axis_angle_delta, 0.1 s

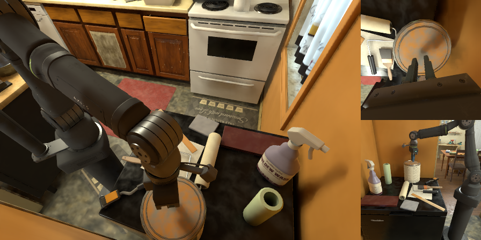R 267 -514 228, -6 -14 -99, -34 -93 15, 18. Camera 256 -658 704, 23 58 -78, 89 -44 -7

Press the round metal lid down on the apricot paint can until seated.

position: -0.5 -1.4 -0.8; rotation: 0.93 -0.38 0.00 8.0
